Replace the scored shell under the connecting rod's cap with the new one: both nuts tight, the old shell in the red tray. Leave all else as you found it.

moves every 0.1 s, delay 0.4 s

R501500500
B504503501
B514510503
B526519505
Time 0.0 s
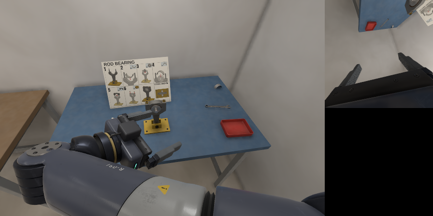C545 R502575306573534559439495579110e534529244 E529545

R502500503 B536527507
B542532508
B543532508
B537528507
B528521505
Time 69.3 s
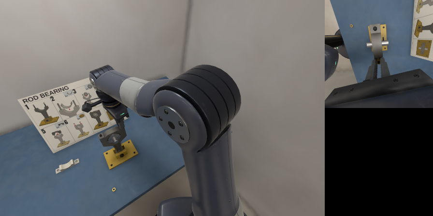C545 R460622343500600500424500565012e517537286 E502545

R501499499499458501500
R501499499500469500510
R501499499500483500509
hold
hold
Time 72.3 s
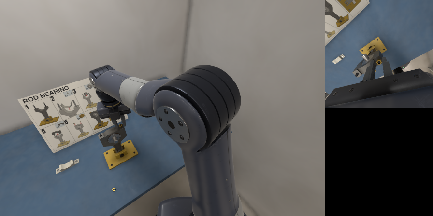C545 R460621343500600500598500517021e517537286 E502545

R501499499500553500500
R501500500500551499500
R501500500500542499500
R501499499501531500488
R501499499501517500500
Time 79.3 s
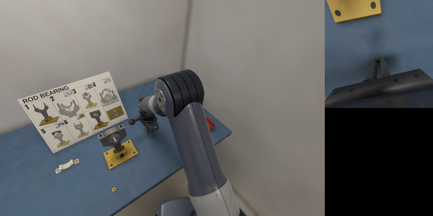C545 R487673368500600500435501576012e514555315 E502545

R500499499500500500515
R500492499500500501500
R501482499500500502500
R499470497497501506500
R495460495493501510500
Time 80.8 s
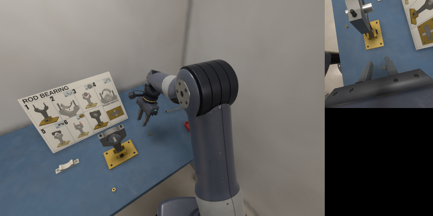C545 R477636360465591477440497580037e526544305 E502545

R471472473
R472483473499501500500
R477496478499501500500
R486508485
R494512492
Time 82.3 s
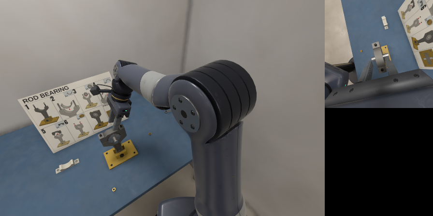C545 R454616339464590476445500583037e522536288 E502545

R494516495
R496511496
R498506497
R500503498
hold
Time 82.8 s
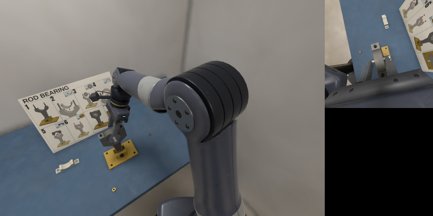C545 R452623337464590476445500583037e521537289 E502545

hold
R502499500500501500463
hold
hold
R501499499
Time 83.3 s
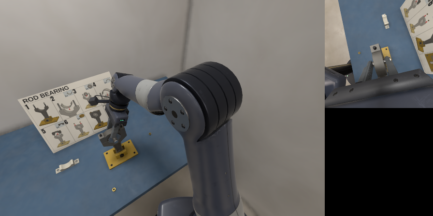C545 R451626336464590476445500583037e519538290 E502545

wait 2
R501490499
R501481499
R501474499501500501500
R501471500
R500468499
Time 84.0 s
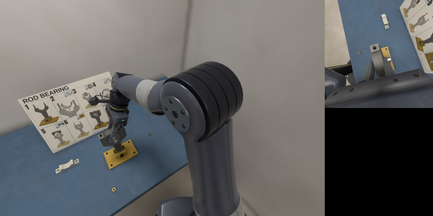C545 R451626336464590476446500584026e519538290 E502545

R498469498500501500500
R492470491500506498500
R485475485500510497500
R481484481501513497500
R480494481501516497500
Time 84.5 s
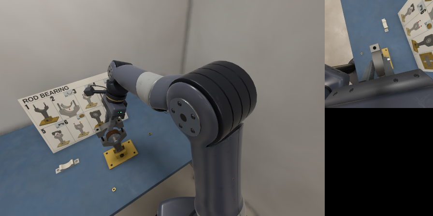C545 R451613336464590477446500584026e522536287 E502545

R480501480500517497500
R480505480501517497500
R482509482501517497500
R483512482501517498500
R483515484501517499500
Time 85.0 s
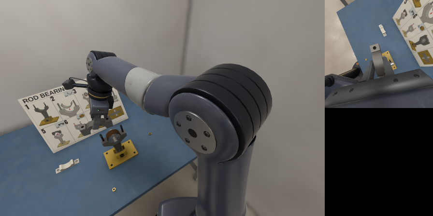C545 R442604329465592485464501593026e522534280 E502545

R485517485501517499500
R486519486501517499500
R487520487501517499500
R488521488501517500500
R489523489501518501500
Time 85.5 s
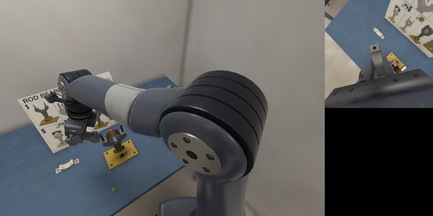C545 R432610319466594498495501600026e519533275 E502545

R491523490502518501500
R492524491502517501500
R493525492502517502500
R494526494501517503500
R495526495501517503500
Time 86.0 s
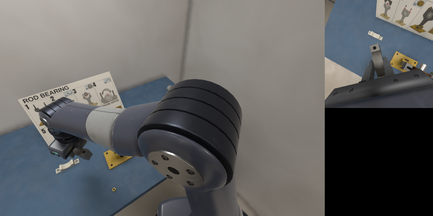C545 R424622313468594510528499596026e513535273 E502545

R496528496502517503500
R496529496502517504500
R497531496502516504500
R499532498502512503500
R500532498501508502500
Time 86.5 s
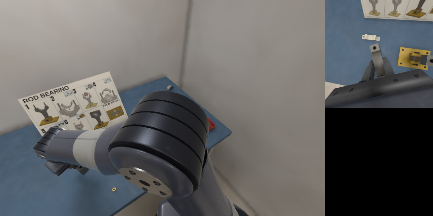C545 R419638309470593523557498582026e504539272 E502545

R501523499
R501514499
R501506499
R501504499
hold
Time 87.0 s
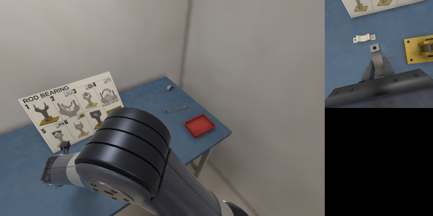C545 R417655308472590533576500566026e493545272 E502545

hold
hold
hold
R502507500500501500500
R502515500
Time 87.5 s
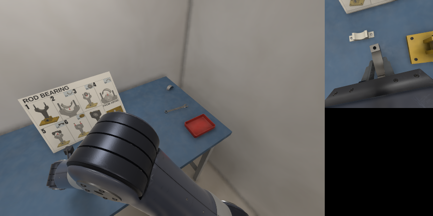C545 R417661308472590533576500565026e490547273 E502545

R502515500
R502509499
R502504499
R501502499
hold
hold
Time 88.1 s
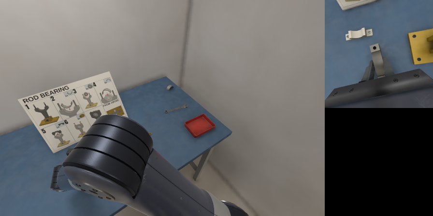C545 R417666308473590533577500564026e488550273 E502545

R501498500500500500500
hold
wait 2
R501500500500500500511
hold
hold
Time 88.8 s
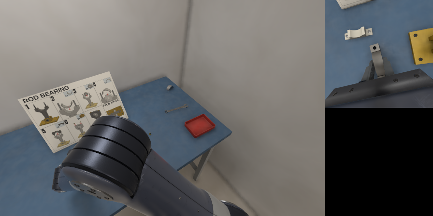C545 R417667308472590533577500564026e487550273 E502545

hold
R501496500
R501488500499500500500
R502478500500499500500
R502467500501497499500
R503458501501492497500
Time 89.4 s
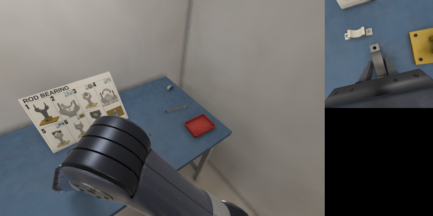C545 R417667308472590533577500564037e487550274 E502545

R504452503501483495500
R507452505500477494500
R509454506497475495500
R511456507495474496500
R514458510494473497500
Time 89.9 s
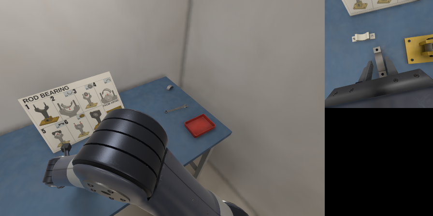C545 R418653308472590532573498569037e495544272 E502545

R518459513495472499500
R523460518496470500500
R527463521496470501500
R531467525495469503500
R533474527495469505500
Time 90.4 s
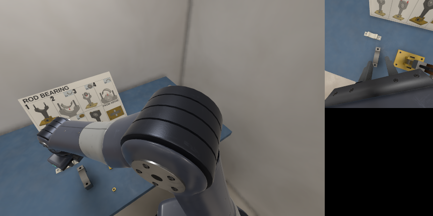C545 R423629311469594514534498594037e510536273 E502545

R536482530497470506500
R537493531500473507500
R536506530502478506500
R530515526503484504500
R520519517502491502500
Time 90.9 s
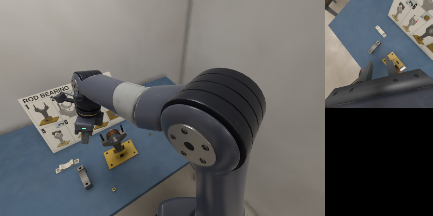C545 R437610324464593487479505598037e520534279 E502545

R510517508
R505512503
R502507500
R501504500501500500500
R501502499
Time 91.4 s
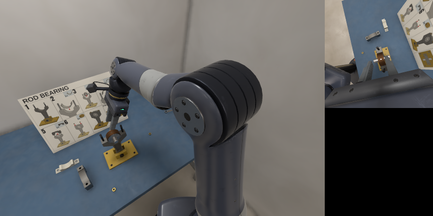C545 R453614338463590476446500584037e523536287 E502545

hold
R501500499
hold
hold
hold
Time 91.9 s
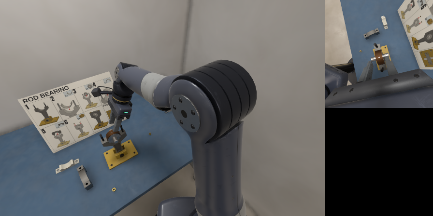C545 R454618339463590476445500584037e522536288 E502545

R498507498
R495514496500500499500
R494517495
R495514496
R496510497
R498506497
hold
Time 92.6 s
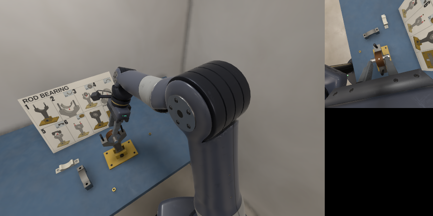C545 R453623338464590476445500584037e521537289 E502545

hold
R501499500500500501482
hold
R501500500500500500500
hold
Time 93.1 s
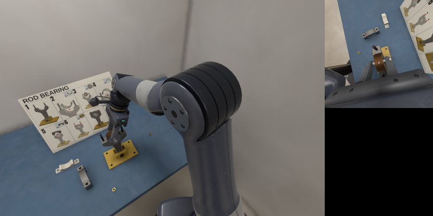C545 R451627337464590476445500584037e519538290 E502545

hold
R502500499500500500495
hold
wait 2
R501490499
R501480500
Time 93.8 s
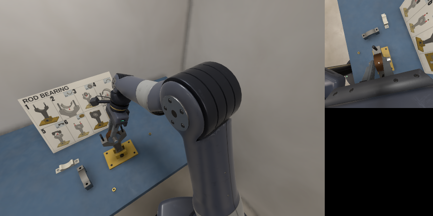C545 R451627337464590476445500584024e519538291 E502545

R502470500501501500500
R505467501500502499500
R514465505500505498500
R525469510500510497500
R538479514500516495500
R548490518500522492500
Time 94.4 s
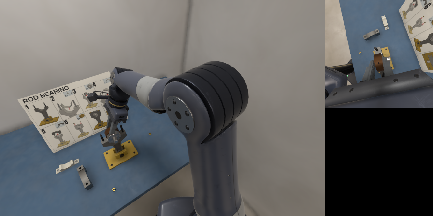C545 R451620337464590477446500584024e521537288 E502545

R551501521500525492500
R552509521501527493500
R551515520501527494500
R551517520502527494500
R550519520502527495500
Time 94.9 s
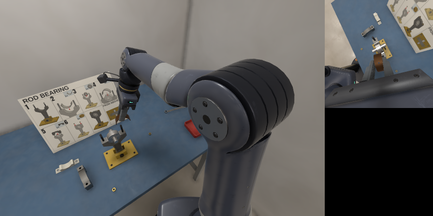C545 R466607343466593485467503594024e529533282 E502545

R549521520503527496500
R548523520503527497500
R548524519504527499500
R547525519504527500500
R547525518504527500500
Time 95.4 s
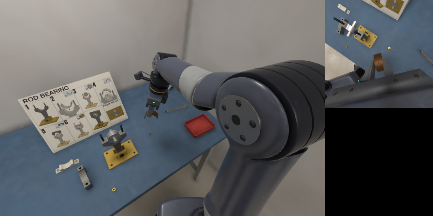C545 R494614355473596502518503598024e537531278 E502545

R547527519504528501500
R546527519505528502500
R545528518506527503500
R545529518506527504500
R544530518506524505500
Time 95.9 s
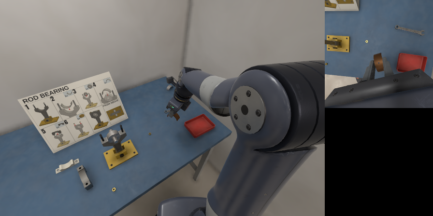C545 R519627366480596520564497577024e541531281 E502545

R542530517505520504500
R539529515504514503500
R532526512503508502500
R522520508
R513514504
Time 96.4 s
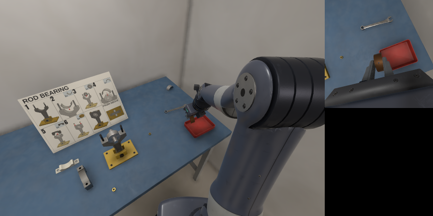C545 R543643376487592537593498537024e547534290 E502545

R506508502
R502504501500501500500
hold
R500500499
hold
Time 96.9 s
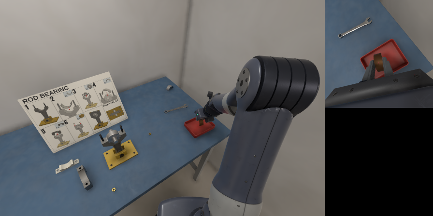C545 R558655381490590542597500524024e553540301 E502545

hold
hold
hold
R499500499
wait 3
R505507500
R509515502501500500500
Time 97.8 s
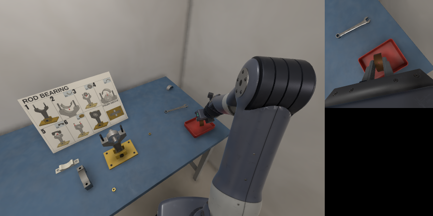C545 R558656382490590542597500523024e553540302 E502545

R508520502
R505519501
R502514499
R501509499
R500505499
R500503499
